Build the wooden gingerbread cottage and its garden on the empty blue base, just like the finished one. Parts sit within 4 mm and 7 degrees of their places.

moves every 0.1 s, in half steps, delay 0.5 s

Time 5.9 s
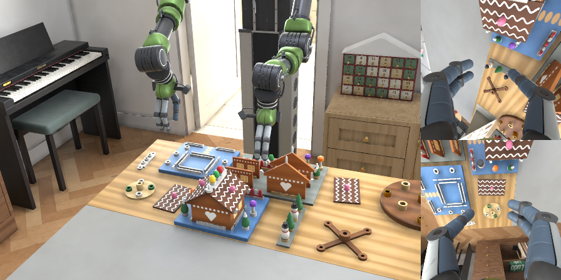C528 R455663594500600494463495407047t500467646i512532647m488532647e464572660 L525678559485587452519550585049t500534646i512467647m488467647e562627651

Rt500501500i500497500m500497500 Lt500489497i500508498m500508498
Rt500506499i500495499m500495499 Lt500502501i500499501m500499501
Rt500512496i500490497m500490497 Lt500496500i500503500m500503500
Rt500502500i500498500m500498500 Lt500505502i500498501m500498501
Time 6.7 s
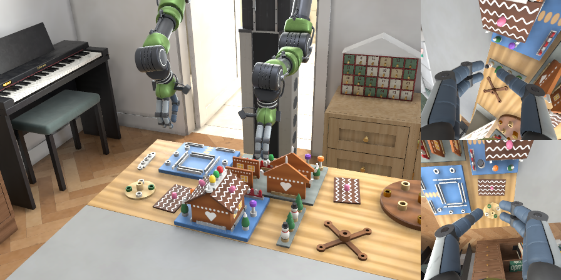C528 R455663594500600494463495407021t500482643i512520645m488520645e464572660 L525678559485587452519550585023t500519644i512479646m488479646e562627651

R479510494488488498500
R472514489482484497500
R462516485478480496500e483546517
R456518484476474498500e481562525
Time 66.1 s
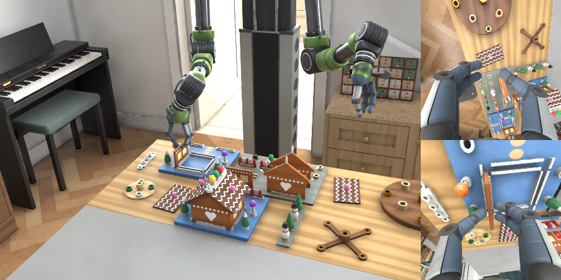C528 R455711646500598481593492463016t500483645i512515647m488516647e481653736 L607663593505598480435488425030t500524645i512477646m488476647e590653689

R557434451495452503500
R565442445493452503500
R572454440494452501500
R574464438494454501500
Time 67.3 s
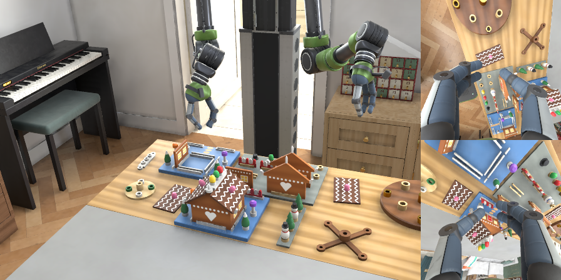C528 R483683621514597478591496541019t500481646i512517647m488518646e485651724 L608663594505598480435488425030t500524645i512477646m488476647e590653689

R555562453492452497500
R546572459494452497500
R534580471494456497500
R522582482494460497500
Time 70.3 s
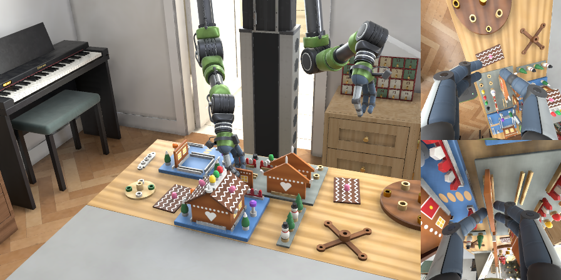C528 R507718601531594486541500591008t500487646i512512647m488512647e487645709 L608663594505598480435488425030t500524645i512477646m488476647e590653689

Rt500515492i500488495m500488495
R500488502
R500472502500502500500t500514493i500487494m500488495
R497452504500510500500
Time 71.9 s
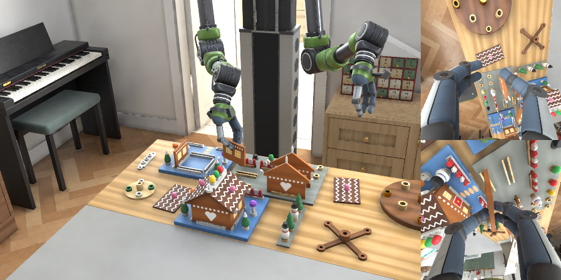C528 R503692607524594475576498565003t500491645i512510646m488511646e488648717 L608663594505598480435488425030t500524645i512477646m488476647e590653689

R459500558500546498500
R459512558500546498500
R462526556500546498500
R465538551500546498500
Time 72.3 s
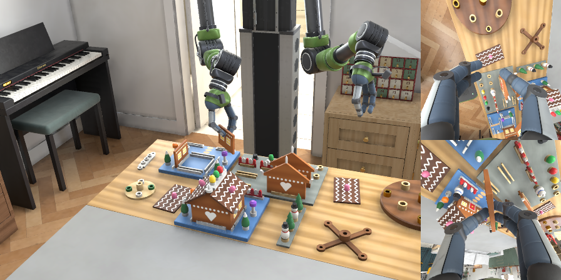C528 R496685617516594469592497538003t500491645i512510646m488511646e488650723 L608663594505598480435488425030t500524645i512477646m488476647e590653689

R467550547502546498500
R473560540500546498500
R478570533500548498500
R483574525500546500500
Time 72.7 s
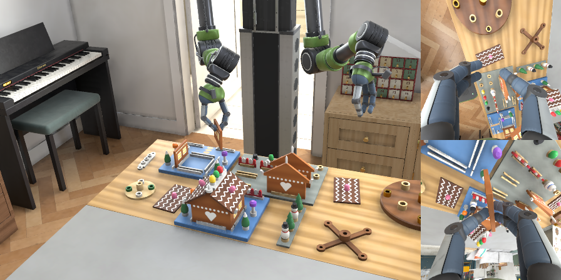C528 R490686625509594466599495515003t500491645i512510646m488511646e486652729 L608663594505598480435488425030t500524645i512477646m488476647e590653689

R489574518500542500500t500513494m500487494
R494568513500536500500
R497560508500528498500
R499542506500518498500
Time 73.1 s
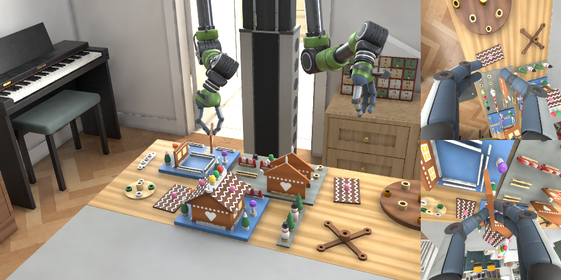C528 R485696632501594465599494487003t500491645i512510646m488511646e486653733 L608663594505598480435488425030t500524645i512477646m488476647e590653689

R499524504
hold
hold
hold
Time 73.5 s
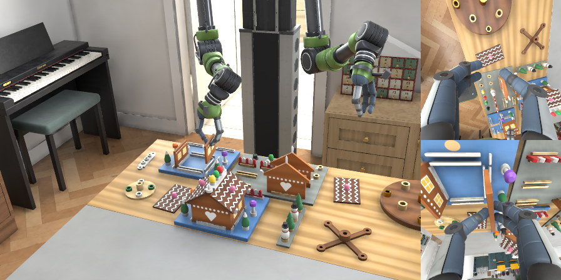C528 R483708634493594466594494465003t500490645i512510646m488510646e486652732 L608663593505598480435488425030t500524645i512477646m488476647e590653689

R498504502500502500500
R498508500500504500500
R498516502
R500518502
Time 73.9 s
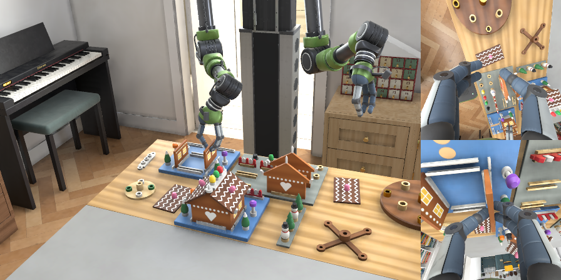C528 R483712634493594466592493462003t500490645i512510646m488510646e486652731 L608663594505598480435488425030t500524645i512477646m488476647e590653689

R500522502
R500520502
hold
R499506504
hold
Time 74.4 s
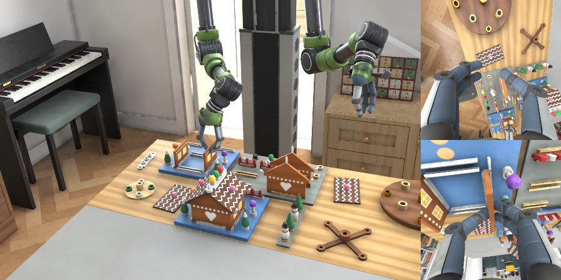C528 R483714634492594467592494460003t500490645i512510646m488510646e487652730 L608663593505598480435488425030t500524645i512477646m488476647e590653689

hold
hold
Rt500510496i500490496m500490496
R498498502t500503499i500496499m500497499
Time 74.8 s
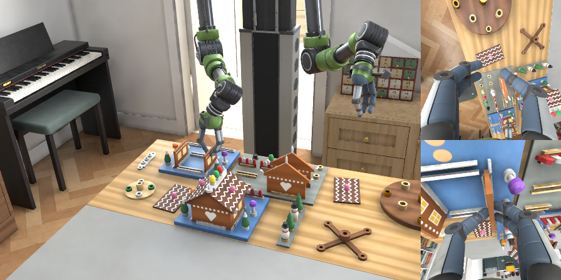C528 R483717634492594466592494460003t500490645i512510646m488510646e487652730 L608663594505598480435488425030t500524645i512477646m488476647e590653689

R498496502t500499500i500501500m500501500
R498492502t500498500i500502500m500502500
R500478502t500497500i500503500m500503500
R500460502500496500500t500496500i500504500m500504500
R504438501502484498500t500494500i500505500m500505500
R506422501506470499500
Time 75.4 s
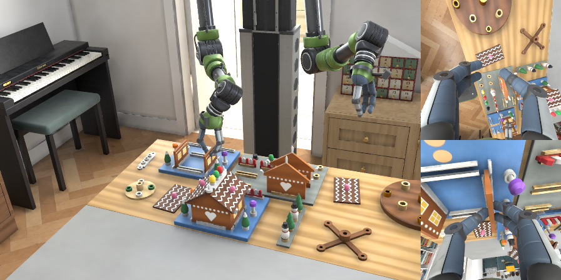C528 R483716634492594466592494460006t500489645i512511647m488512647e487652730 L608663594505598480435488425030t500524645i512477646m488476647e590653689

R514410499508460499500
R523408498510456500500
R533410496510454500500
R544412494510452500500
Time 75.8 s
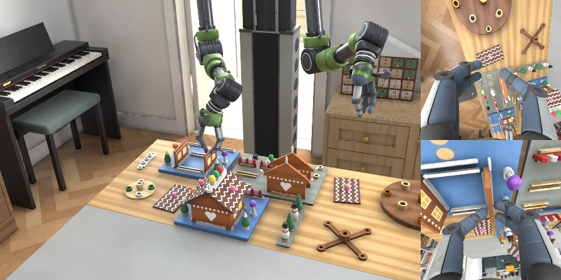C528 R483711634493594467593493463014t500485645i512515647m488515646e486652731 L608663593505598480435488425030t500524645i512477646m488476647e590653689

R552418491510452502500
R561424491510452502500
R567434490509452504500
R573442489509452504500
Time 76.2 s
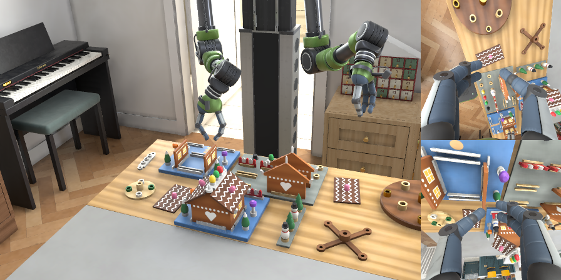C528 R488694633502596472599495490019t500482645i512517647m488517647e486652731 L608663594505598480435488425030t500524645i512477646m488476647e590653689

R577450487509452504500
R581458488509452504500
R583468488509452506500
R583478488509454506500
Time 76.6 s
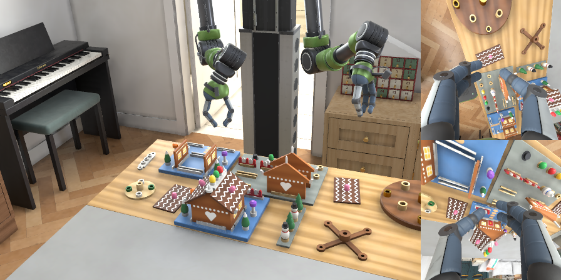C528 R497683631507597478599496514019t500482645i512517647m488517647e489651726 L608663593505598480435488425030t500524645i512477646m488476647e590653689

R584492487507454505500
R581506488507452505500
R577520489507452507500
R571532490507452507500
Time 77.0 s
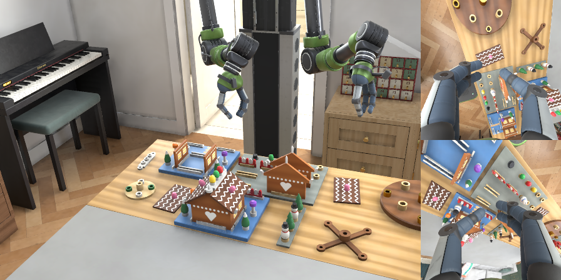C528 R510676629509599487591497541019t500482645i512517647m488517647e493649720 L608663593505598480435488425030t500524645i512477646m488476647e590653689

R563548491504452509500
R552562493504454509500
R537570496503456509500
R527574499503458507500
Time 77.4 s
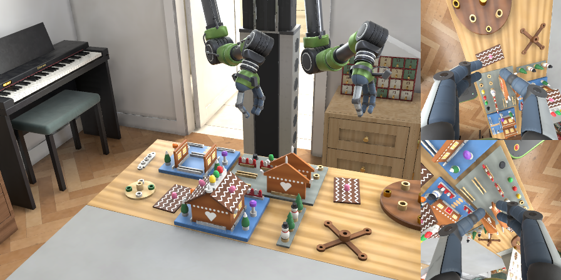C528 R524676627508600494576498565019t500482645i512517647m488517647e499646716 L608663593505598480435488425030t500524645i512477646m488476647e590653689

R514568500501466504500
R506556501501476504500
R502534502500486502500
hold
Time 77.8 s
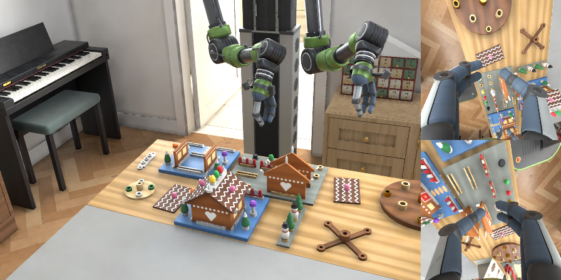C528 R534686625503600499556499583019t500482645i512517647m488517647e502645715 L608663594505598480435488425030t500524645i512477646m488476647e590653689

R499504504
hold
hold
hold
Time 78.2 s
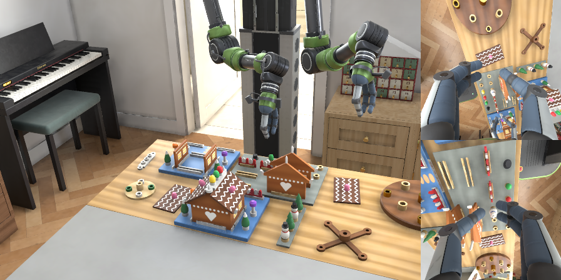C528 R536696625500600501541499591019t500482645i512517647m488517647e502646716 L607663594505598480435488425030t500524645i512477646m488476647e590653689

R500508502e500508498 L500506502e500508500
R500522502e500522498 L500522502e500524500
R500540502e500538498 L499540504e500540502
R498556502e500548498 L499556504e499550504
R498562502e500552500 L500560502e499554506
R497556504e500552500 L500556502e500554502
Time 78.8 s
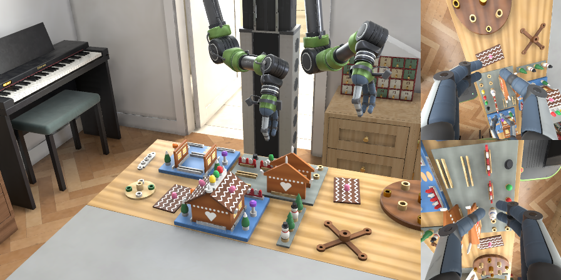C528 R536697625500600500541500591019t500482645i512517647m488517647e501646716 L608663594505598480435488425030t500524645i512477646m488476647e590653689

R499552504e500552500 L498552502e500552500
R499550504e500552498 L497550504e500552500
R500550502e500552498 L497550504e500552500
R500544502e500552498 L499544504e500552498
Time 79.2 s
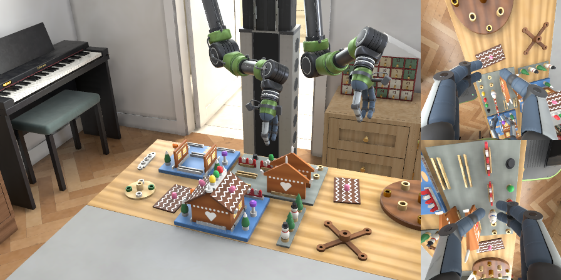C528 R536704625500600500541500591019t500482645i512517647m488517647e501653716 L608671594505598480435488425030t500524645i512477646m488476647e589660690

R500532502e500548498 L500532502e503548492
hold
hold
hold
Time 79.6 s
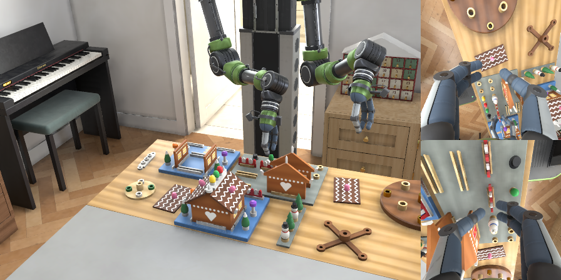C528 R536714625500600500541500591019t500482645i512517647m488517647e501662716 L607680594505598480435488425030t500524645i512477646m488476647e589669690

hold
hold
R497516504t500501500i500498500m500499500
R499532504t500505499i500496499m500496499
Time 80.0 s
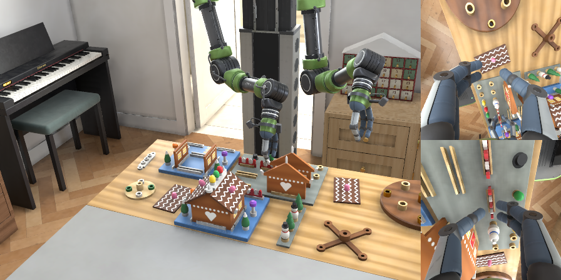C528 R536719625500600500541500591019t500482645i512517647m488517647e501669716 L608686593505598480435488425030t500524645i512477646m488476647e590675689

R499542504t500502499i500498499m500499499
R499540504t500500501i500501500m500499500
R500526502t500498501m500501501
hold
hold
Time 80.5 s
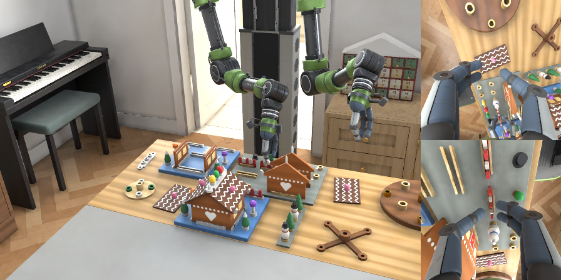C528 R536720625500600500541500591018t500482645i512516647m488517646e501669716 L608686594505598480435488425030t500524645i512477646m488476647e590675689

hold
Rt500505500i500496500m500495500
Ri500495500
Rt500506500i500495500m500494500
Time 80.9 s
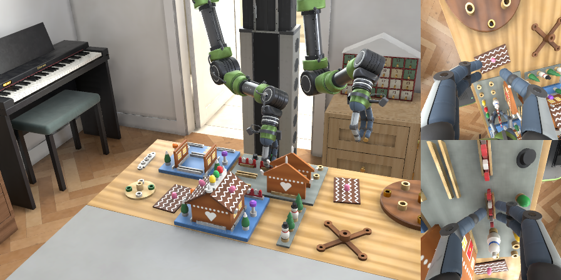C528 R536726625500600501541500591016t500483646i512516647m488516647e501669717 L608686593505598480435488425030t500524645i512477646m488476647e590675689

Rt500506500i500495500m500494500
Rt500506500i500495500m500494500
Rt500501500i500495500m500497500
Rt500503498i500498499m500497498
Rt500508496i500495497m500494497
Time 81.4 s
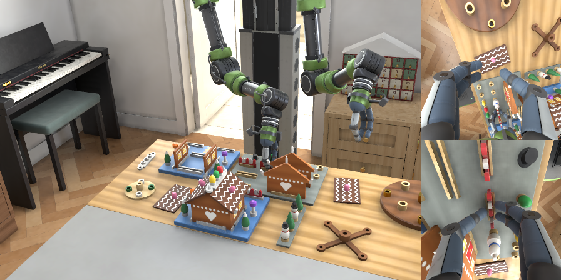C528 R536726625500600500541500591009t500487646i512513647m488513647e501669717 L608686593505598480435488425030t500524645i512477646m488476647e590675689

Rt500512494i500493496m500492496
Ri500492496m500491496
hold
R498484502
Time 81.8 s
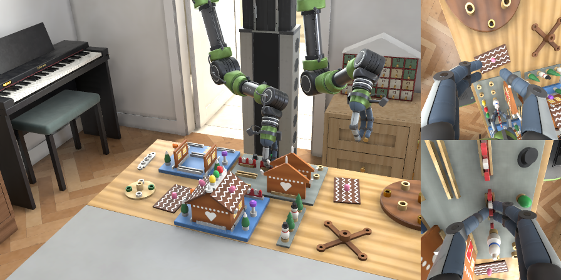C528 R536726625500600500541500591003t500489646i512509647m488509647e501669717 L608686594505598480435488425030t500524645i512477646m488476647e590675689

R497466504
R488440512500500502500
R477424524501500504500
R456422543503500505500
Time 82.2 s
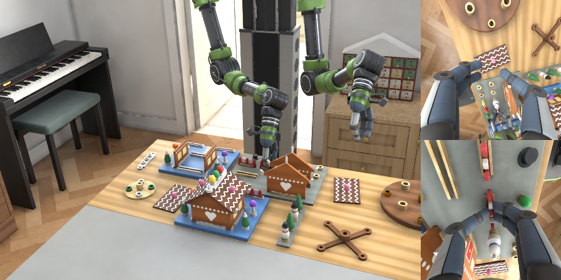C528 R536726625500600500541500591001t500491645i512509646m488509647e501669717 L608686593505598480435488425030t500524645i512477646m488476647e590675689

R436430562505500505500
R419450577505500505500
R412468586505500505500
R409486589505500505500
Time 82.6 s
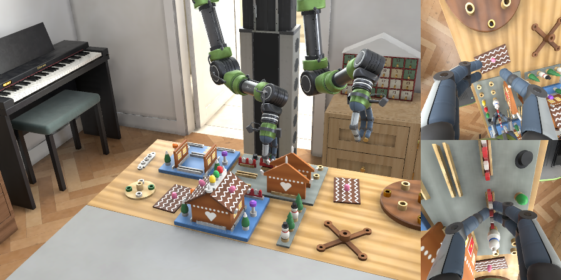C528 R535718626499600500541500591001t500491645i512509646m488509647e500669718 L608686593505598480435488425030t500524645i512477646m488476647e590675689

R409498589505500505500
R409512587505500507500
R412524586505500507500
R419540579507500507500
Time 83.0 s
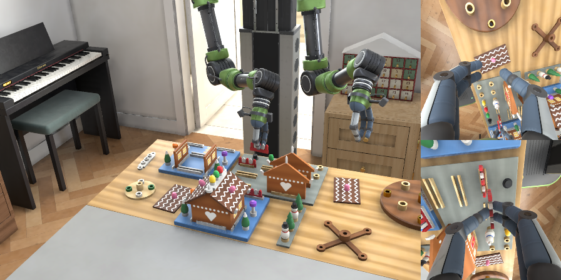C528 R523709638497600503541499591001t500491645i512509646m488509647e494673727 L608686594505598480435488425030t500524645i512477646m488476647e590675689

R431550567
R451552546503500505500
R473546528503500505500
R488530512
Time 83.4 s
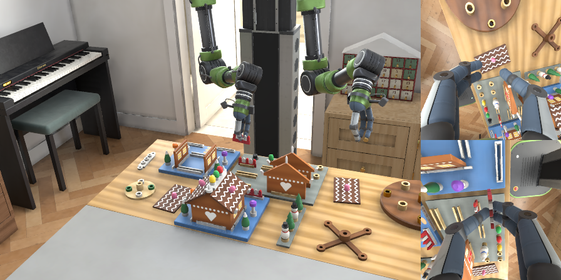C528 R509709651494600505541498591001t500491645i512509646m488509647e486676743 L608686594505598480435488425030t500524645i512477646m488476647e590675689

hold
R500504502
hold
hold
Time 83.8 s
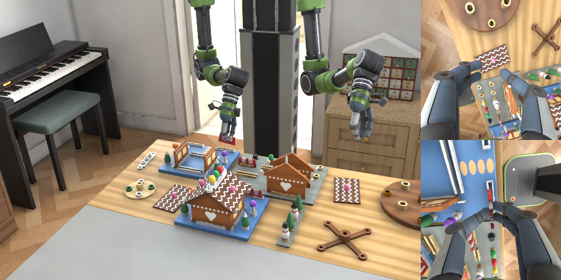C528 R498718661491599508541496591001t500491645i512509646m488509647e481677753 L607686594505598480435488425030t500524645i512477646m488476647e590675689

hold
R500502500503500496500
R498506498505500495500
R498510498505500495500
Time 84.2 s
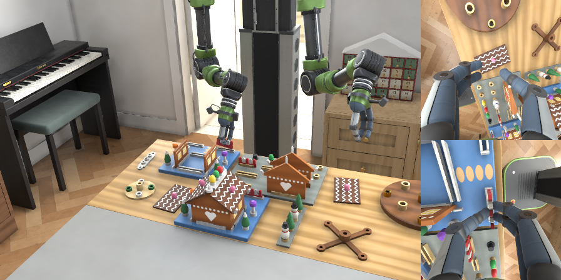C528 R497720662490599509541496591001t500491645i512509646m488509647e481677753 L608686593505598480435488425030t500524645i512477646m488476647e590675689

R500514500
R502512500
R504508501498500498500
R500508502494500487500
R495510505490500478500
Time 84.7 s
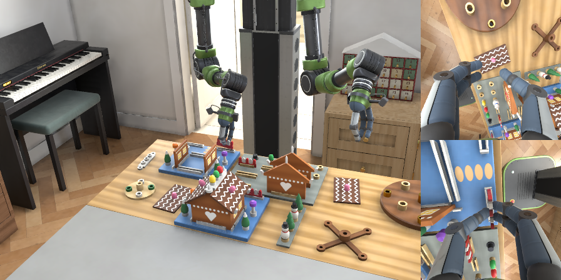C528 R497721661492599511541494591001t500491645i512509646m488509647e482677752 L608686594505598480435488425030t500524645i512477646m488476647e590675689

R493512507492500478500
R495510505
R497506504497500495500
hold
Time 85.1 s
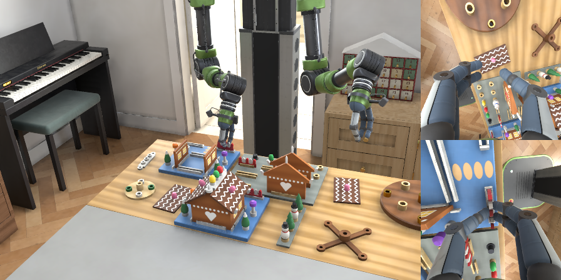C528 R498723661493599511540493591001t500491645i512509646m488509647e482677753 L608686593505598480435488425030t500524645i512477646m488476647e590675689

hold
hold
Rt500507498i500494498m500492497
R500498502t500502499i500498499m500497499
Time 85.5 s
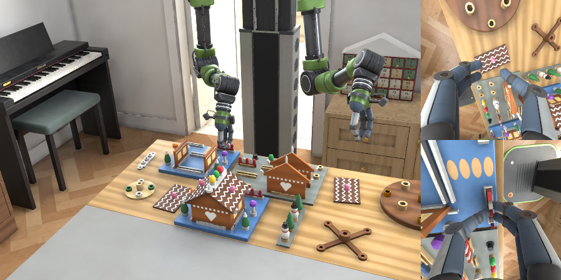C528 R497725661504600507540492591001t500491645i512509646m488509647e481676757 L607686594505598480435488425030t500524645i512477646m488476647e590675689

Rt500499500i500501500m500501500
R500494502t500498500i500502500m500502500
R500482502t500497500i500503500m500503500
R500466498t500496500i500504500m500504500
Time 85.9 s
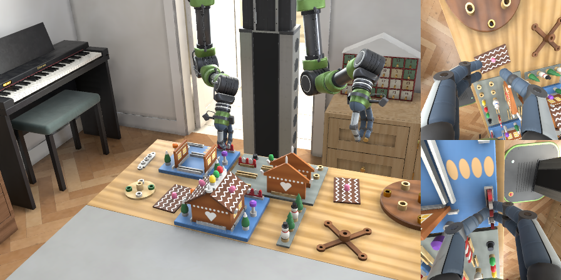C528 R497725661504600506540493592001t500491645i512509646m488509647e481676757 L608686594505598480435488425030t500524645i512477646m488476647e590675689

R511446486t500495500i500504500m500505500
R524432468498500502500
R543434443495500503500
R556446423493500503500
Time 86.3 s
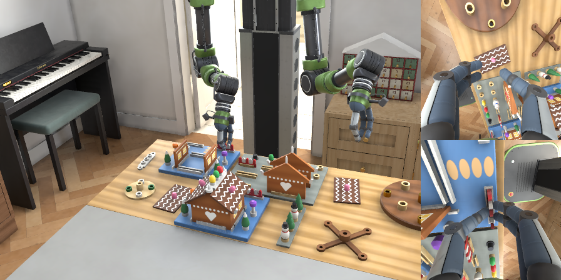C528 R497724661504600506540493591006t500488645i512512646m488511647e481676757 L608686593505598480435488425030t500524645i512477646m488476647e590675689

R567466408493500503500t500499500
R570486403495500503500
R565512410495502503500
R556532425
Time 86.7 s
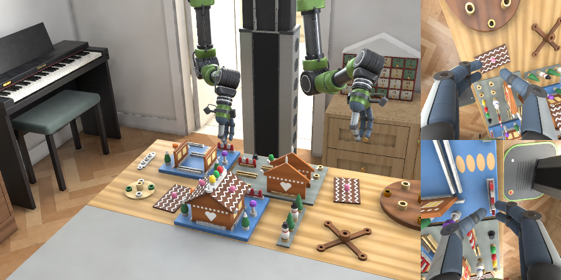C528 R500715657503600505540494592015t500484645i512515646m488516647e482677751 L607686594505598480435488425030t500524645i512477646m488476647e590675689

R537544450496500501500
R519542475496500501500
R505530493
hold
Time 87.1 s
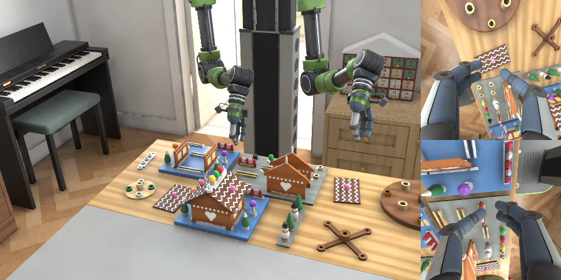C528 R512711640501600503540497592016t500483645i512515646m488516647e489675734 L608686593505598480435488425030t500524645i512477646m488476647e590675689

hold
hold
hold
R500514502498500498500
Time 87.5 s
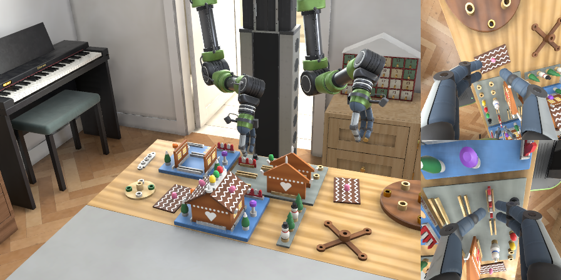C528 R517718633500600501540499591016t500483645i512515646m488516647e491674729 L608686593505598480435488425030t500524645i512477646m488476647e590675689

R500528502498502498500
R500538502
R500538502
R500526502
hold
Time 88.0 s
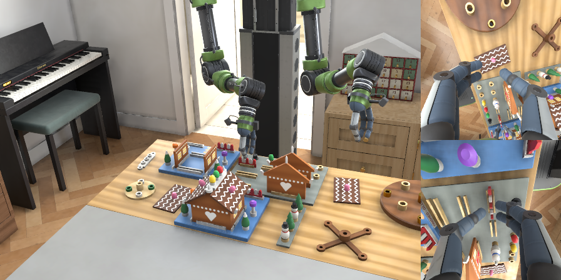C528 R517719633500600500540500591016t500483645i512515646m488516647e491674729 L608686593505598480435488425030t500524645i512477646m488476647e590675689

hold
hold
hold
Rt500505500i500495500m500494500
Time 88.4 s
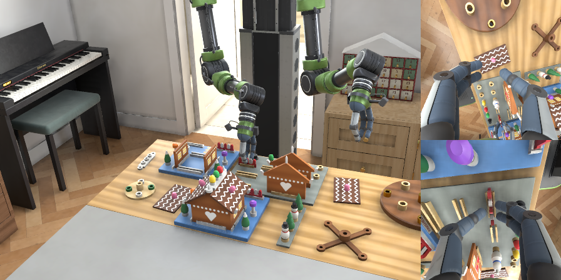C528 R517726633501600500541500591016t500483645i512515646m488516647e491674729 L608686593505598480435488425030t500524645i512477646m488476647e590675689

hold
Rt500505500i500495500m500494499
Rt500505500i500495500m500494499
Rt500505500i500495500m500494500
Rt500501500i500495500m500499500
Rt500503499i500498499m500498499
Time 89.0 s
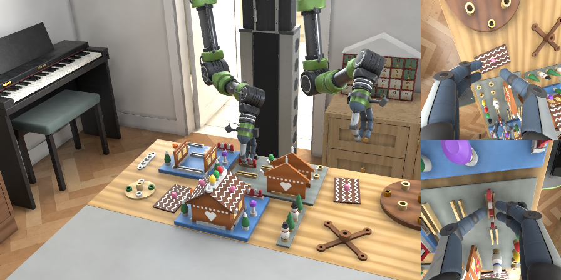C528 R517726633501600500541500591012t500485645i512514647m488514647e491674730 L608686593505598480435488425030t500524645i512477646m488476647e590675689

R500500502t500507496i500495497m500495497
Rt500512494i500493496m500492496
Rm500492496
R500490502t500510496i500492497m500491497
